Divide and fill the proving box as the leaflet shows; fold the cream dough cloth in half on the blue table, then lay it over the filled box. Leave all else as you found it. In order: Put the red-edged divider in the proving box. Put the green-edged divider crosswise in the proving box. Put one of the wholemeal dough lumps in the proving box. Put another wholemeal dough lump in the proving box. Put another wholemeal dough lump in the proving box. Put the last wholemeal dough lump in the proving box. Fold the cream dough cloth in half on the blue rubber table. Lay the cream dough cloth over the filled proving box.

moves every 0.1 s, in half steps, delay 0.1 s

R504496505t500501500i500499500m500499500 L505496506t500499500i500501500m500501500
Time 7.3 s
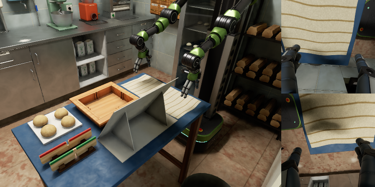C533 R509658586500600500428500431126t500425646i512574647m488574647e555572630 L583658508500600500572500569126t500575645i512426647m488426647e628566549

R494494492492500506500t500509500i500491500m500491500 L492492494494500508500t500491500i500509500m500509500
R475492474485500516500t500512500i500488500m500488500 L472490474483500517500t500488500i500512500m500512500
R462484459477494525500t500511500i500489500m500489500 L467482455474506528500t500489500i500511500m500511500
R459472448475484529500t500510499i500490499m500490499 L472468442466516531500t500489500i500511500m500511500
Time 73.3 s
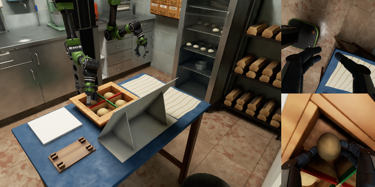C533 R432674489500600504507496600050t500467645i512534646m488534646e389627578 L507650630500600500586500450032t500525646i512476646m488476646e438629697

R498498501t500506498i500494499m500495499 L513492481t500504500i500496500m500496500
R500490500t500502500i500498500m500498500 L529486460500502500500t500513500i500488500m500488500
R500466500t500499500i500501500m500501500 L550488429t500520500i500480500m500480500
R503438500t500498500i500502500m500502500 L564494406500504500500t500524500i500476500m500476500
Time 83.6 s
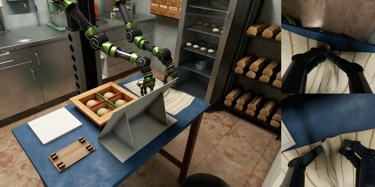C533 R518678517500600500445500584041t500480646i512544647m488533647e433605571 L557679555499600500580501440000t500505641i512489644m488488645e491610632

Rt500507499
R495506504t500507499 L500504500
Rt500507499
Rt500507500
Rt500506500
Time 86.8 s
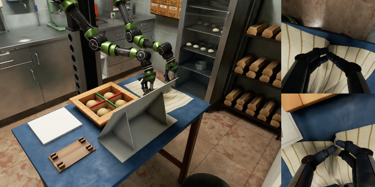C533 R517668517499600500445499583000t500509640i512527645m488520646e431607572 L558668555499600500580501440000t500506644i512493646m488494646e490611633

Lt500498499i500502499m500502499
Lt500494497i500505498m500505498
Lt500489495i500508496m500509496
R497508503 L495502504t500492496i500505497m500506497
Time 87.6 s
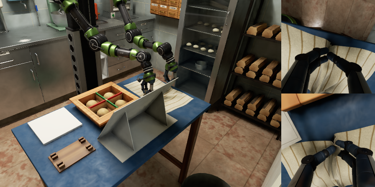C533 R517671517499600500445499584000t500509640i512526645m488520646e432607572 L557669555499600500580501440002t500510644i512490645m488491646e489612634

R497526503 L492504506m500487500
R498510501500500500500
L497500503
hold
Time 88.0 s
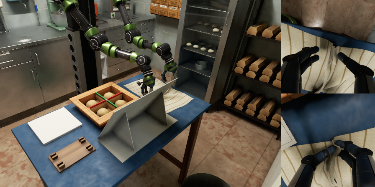C533 R517676517499600501445499583000t500509640i512526645m488520646e432606572 L556670556499600500580501440044t500532645i512470646m488470646e488613635

hold
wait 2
L497522503
L497544503
L497550503
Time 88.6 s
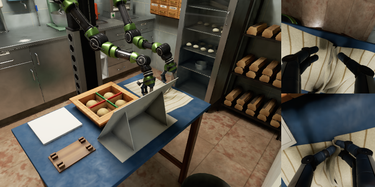C533 R517676517499600501445499584000t500509640i512526645m488520646e433606572 L556671556499600500580501440046t500532645i512469646m488469646e488613635

L498540501
L498522501
hold
hold
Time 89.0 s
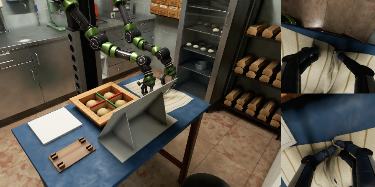C533 R517677517499600501445499584000t500509640i512526645m488520646e433606572 L556678556499600501580501440045t500531645i512469646m488469646e489613635

hold
hold
Lt500501500
hold
L497504503
hold
Lt500502501
hold
Li500500501
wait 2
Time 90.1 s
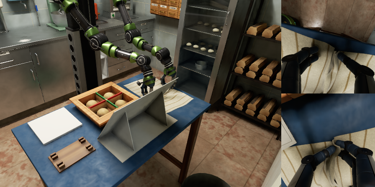C533 R517676517499600501445499584000t500509640i512526645m488520646e433605572 L556678556500600500580500440045t500532645i512469647m488469646e488613635

Lt500495500i500505500m500505500
hold
Li500506500
L497504503t500499500m500505500
Li500506500m500505500
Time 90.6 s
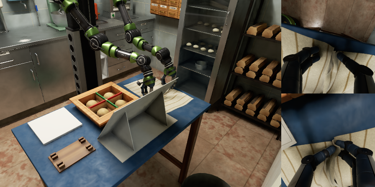C533 R517676517499600501445499584000t500509640i512526645m488520646e433605572 L556678556500600500580500440040t500530646i512470647m488474646e489613635

hold
L497502503i500507499m500505500
R498500501 Li500502499m500505500
hold
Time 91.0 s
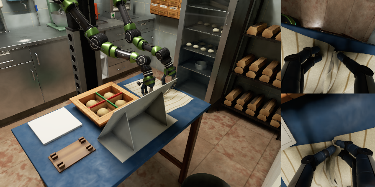C533 R517676517499600501445499584000t500509640i512526645m488520646e433605572 L556678556500600500580500440037t500531646i512473647m488479646e489613635

L497504503m500505500
Lm500505500
hold
Lm500505500
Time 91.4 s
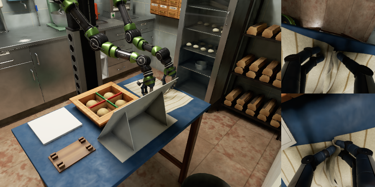C533 R517677517499600501445499584000t500509640i512526645m488520646e433605572 L556678556500600500580500440033t500530646i512474646m488485646e489613635

Lm500505500
Lm500505500
Lm500505500
Lm500505500
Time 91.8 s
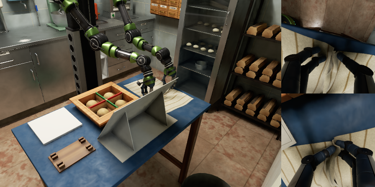C533 R517677517499600501445499584000t500509640i512526645m488520646e433605572 L556678556500600500580500440031t500530646i512474646m488490647e489613635

Lm500505500
L497506503m500506500
L497504503m500502499
Lt500492498i500505499m500507497
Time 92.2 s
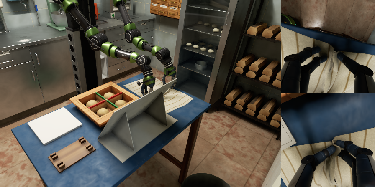C533 R517676517499600501445499584000t500509640i512526645m488520646e433605572 L556678556500600500580500440031t500530646i512473646m488492648e489613635

Lt500485496i500511498m500511495
Lt500481494i500513497m500513494
Lt500484495i500512497m500511495
L497502503t500490497i500510498m500509497
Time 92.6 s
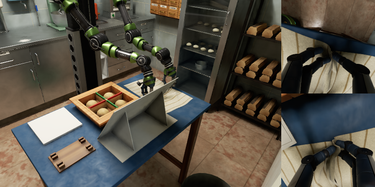C533 R518677517499600501445499584000t500509640i512526645m488520646e433605572 L556679556499600500580501440008t500517642i512482645m488501643e489613635

Lt500492498i500507498m500509497
Lt500491498i500506499
L498504501t500490497m500510496
Li500505499
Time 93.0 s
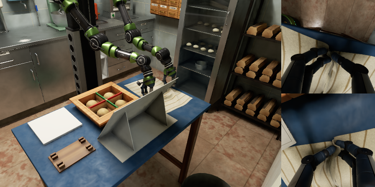C533 R517677517499600501445499584000t500509640i512526645m488520646e433606572 L556679556500600500580500440003t500516643i512489643m488502644e489613635

Lt500489497m500511496
L497504503t500489496
Li500505498
Lt500488496m500511495
Li500504499
hold
Lt500488495i500504499
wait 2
Lt500489496i500503499m500510495
R498496501 L497504503t500490497i500502500m500509496
R498488501 L497492503t500491497i500501500
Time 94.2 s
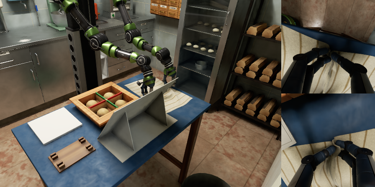C533 R517677517499600501445499584000t500509640i512526645m488520646e433605572 L556679556500600500580500440001t500515644i512492643m488502645e489613635

R498476501 L497478503t500492497
R498464501 L497460503m500508497
R496456501 L498446501
R496456501 L497448503m500508496
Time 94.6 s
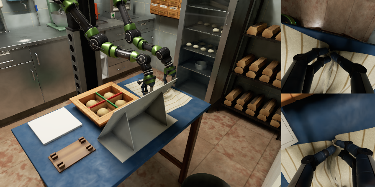C533 R518674517499600501445499584000t500509640i512526645m488520646e432606572 L556676556499600500580501440001t500515644i512492644m488501646e488613635

R497464503 L497456503
R498476501
L500486500
L498494501i500501500
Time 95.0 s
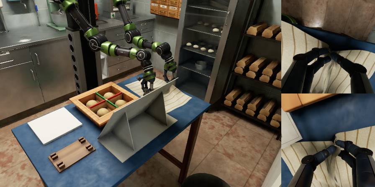C533 R517668517499600501445499584000t500509640i512526645m488520646e431607572 L556669557500600500580501440001t500515644i512492644m488501646e488613635

hold
hold
hold
hold
R498474501497500497500 L498470501497500497500
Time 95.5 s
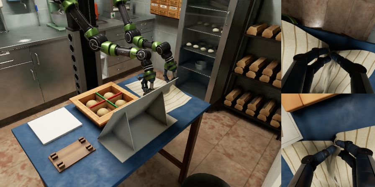C533 R517667517499600501445499584000t500509640i512526645m488520646e431607572 L556668557499600500580501440001t500515644i512491644m488501646e488613635

R500444500495500494500 L500438500495500494500
R503410497491498492500 L500404497492498491500
R505386493488498492500 L502382496490498488500
R508372491485498492500 L503370495490496485500
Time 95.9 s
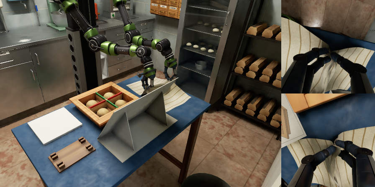C533 R518660517502600498445503583000t500508640i512526645m488520646e430608573 L556660556502600498580497440001t500515644i512491644m488501646e487614636

R509366489484498490500 L505366493490496485500
R509366489484496490500 L506364492490496485500
R508366488485496489500 L505364493490496485500
R506368492485498489500 L502368496490498485500
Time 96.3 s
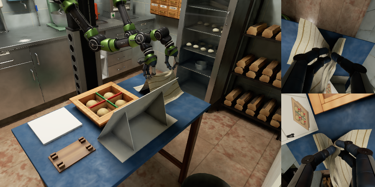C533 R520639515507599489444513582000t500508640i512526645m488520646e431608573 L557639555511599492581486442001t500515644i512491644m488501646e487613635

R500372497487498490500 L497374500491498487500
R488386510488500492500 L488386510491500487500
R475410524489500493500 L475410524494500490500
R457466542 L457466542
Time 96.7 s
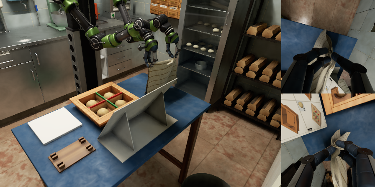C533 R521617514513597481444523580000t500508640i512526645m488520646e433605573 L558617554519597486580477444001t500515644i512491644m488501646e488611632

R443520556499500498500 L441520558500500500500
R432558565503500503500 L432558565503500503500
R429574568505500503500 L430572570504500505500
R429578571507500505500 L429578571504500505500
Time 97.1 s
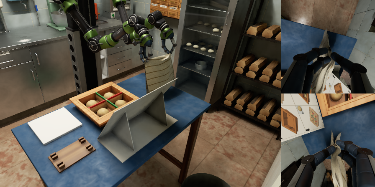C533 R513616522515597479444526579000t500508640i512526645m488520646e427612578 L550617562521597485579474445001t500515644i512491644m488501646e483617638

R429582571507500505500 L429580571504500507500
R427582572507500505500 L427582572504500507500
R426582571507500505500 L427582572505500509500
R426580571507500505500 L426582573506500508500
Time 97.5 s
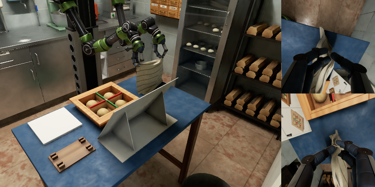C533 R501630533513598483444522580000t500508640i512526645m488520646e414622586 L538630574518598487580478444001t500515644i512491644m488501646e472625652

R426580571508500506500 L427580572506500508500
R429582571508500506500 L428582569505500506500
R429584571508500506500 L430584570505500506500
R431586567507500505500 L432586568505500506500
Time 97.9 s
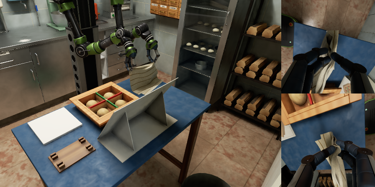C533 R489644545510599486443517581000t500508640i512526645m488520646e399628593 L526644586514599490581483444001t500515644i512491644m488501646e462630667

R432586565508500506500 L434586567506500508500
R435588563508500506500 L435588563505500509500
R438590560508500506500 L438590560505500509500
R441588558508500506500 L441588558505500509500
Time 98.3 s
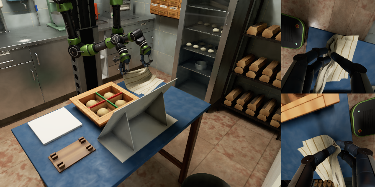C533 R478658556507599491443512581000t500508640i512526645m488520646e385631599 L515658597510599493581488443001t500515644i512491644m488501646e452632681

R445584552510500505500 L444582555506500508500
R451570547510500505500 L452570549506500508500
R460556539508500504500 L460556539506500508500
R472534526505500503500 L472534526
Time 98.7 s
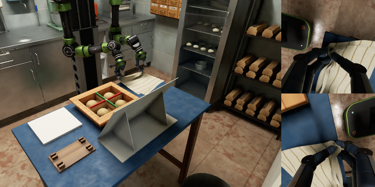C533 R469673565503600495443506582000t500508640i512526645m488520646e374632602 L505672606505600496582494443001t500515644i512492644m488501646e446630693

L485516513
R494504505 L494504505
hold
hold
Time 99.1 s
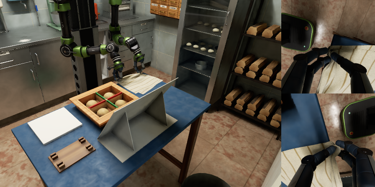C533 R465677569502600498443503582000t500508640i512526645m488520646e370631603 L502677609503600498582496443001t500515644i512492644m488501646e445630696

hold
hold
L500500503
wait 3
R497498503497500500500t500501500m500495498 L495500504t500493498m500507497
R495496504t500489503i500503500m500500499 L492498506500498500500t500501500i500493501m500496500
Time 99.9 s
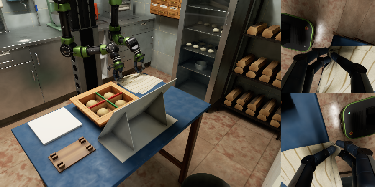C533 R465677569502600498443503582000t500508640i512526645m488520646e370631603 L502677610503600498582497443001t500515644i512492644m488501646e444630696

R494496505t500469506i500509501m500511501 L491498508t500515502i500480503m500477502
R491496508499498498500t500459505i500512501m500518501 L491498511499498498500t500524502i500471502m500464501
R483498520495498497500t500462502i500510501m500518501 L482498516496500495500t500523501i500476501m500469500
R475498532491500492500 L470498523491500489500i500485500m500477499
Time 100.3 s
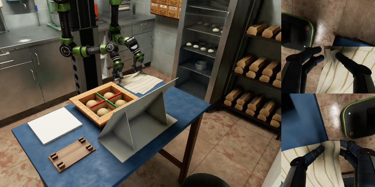C533 R464677569502600496442504582039t500476646i512535646m488531647e369631603 L501677611503600498582496444040t500531646i512471647m488477648e444629697

R470496542482500489500 L461496528486500480500
R468494543474500482500 L461494528482500473500
R479490531464500476500i500501500 L475488516475500464500
R491484518457500468500 L488482502470500455500
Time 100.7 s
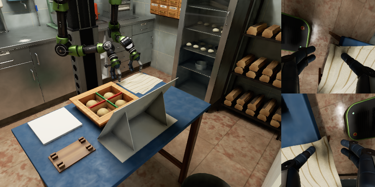C533 R460676575509598485443517580061t500460646i512538646m488539646e360630603 L496676615515598490581482445062t500540645i512461647m488462647e441626708

R501480507452500465500 L496480493466502450500
R505480503450498463500 L501480489464502449500
R505480503452498465500 L501482489466502453500
R505484503458498470500 L501484489471502459500
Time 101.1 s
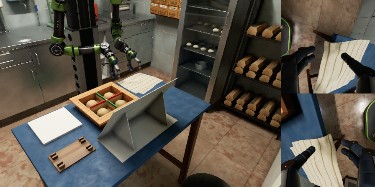C533 R460673576528587460450549571062t500460646i512539646m488539646e351629599 L496673614541587473572451451062t500540645i512461647m488461647e446622721

R504488502472500479500 L499486490480502473500
L500492494
hold
hold
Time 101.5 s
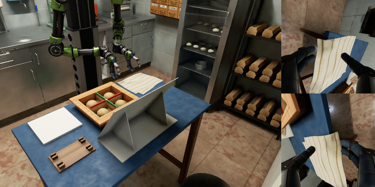C533 R461671576537576447456565562062t500460646i512539646m488539646e350628595 L496671612552577463563436456062t500540645i512461647m488461647e451620724

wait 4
R500500500
hold
hold
R512478487508500506500
R527458470519500513500
R551458443534500524500
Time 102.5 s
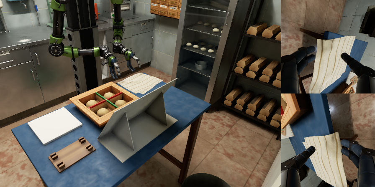C533 R462670576536577448456564563062t500460646i512539646m488539646e350628596 L497671612553577463563436457062t500540645i512461647m488461647e451620724

R573470419546500532500
R589490401555500537500
R595502393559498539500
R595514393561498540500
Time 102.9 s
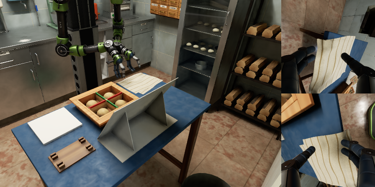C533 R472666565522592467448539576062t500460646i512539646m488539646e365631603 L496671612553576463563436457062t500540645i512461647m488461647e451620724

R591518397558496537500
R574524414548498532500
R557526434536498524500
R530520461523500515500
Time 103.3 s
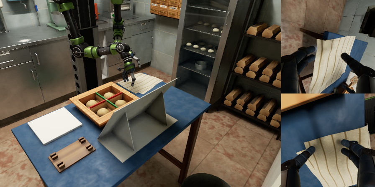C533 R487670548500600500442500582062t500460646i512539646m488539646e397629593 L497671612553577463563436457062t500540645i512461647m488461647e451620724

R514508483
hold
hold
hold
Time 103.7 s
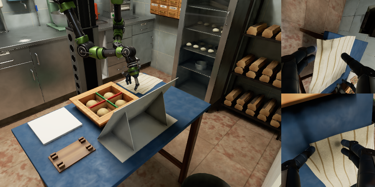C533 R491672543493599510443487581062t500460646i512539646m488539646e406625588 L497671612553577463563436457062t500540645i512461647m488461647e451620724

hold
R496516501
R494530502
R494534502
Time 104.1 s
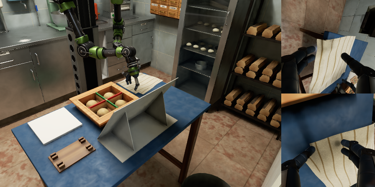C533 R491673543493599510443488581062t500460646i512539646m488539646e406625588 L497671612553577463563436457062t500540645i512461647m488461647e451620724

R497526503
R498516501
hold
hold
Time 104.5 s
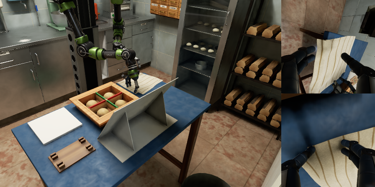C533 R490677544493599510443488581061t500460645i512539646m488539646e406625588 L497671612553577463563436457062t500540645i512461647m488461647e451620724

hold
R500504500
R503504500
R507504499t500498500
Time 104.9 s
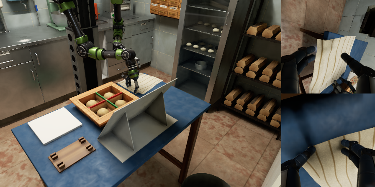C533 R491677543494599509443489581060t500461645i512539646m488539646e406625588 L497671612553577463563436457062t500540645i512461647m488461647e451620724

R513504497
R517504496t500496501
R522502495t500495501
R520502496500498500500t500494501
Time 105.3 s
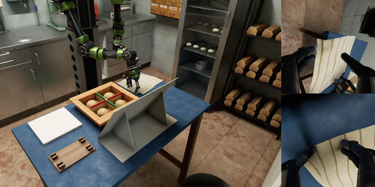C533 R493678543494599510443488581058t500464645i512539646m488539646e407625587 L497671612553577463563436457062t500540645i512461647m488461647e451620724

R517502496t500493501
R513504497t500493501
R506504498t500492501
Rt500492501
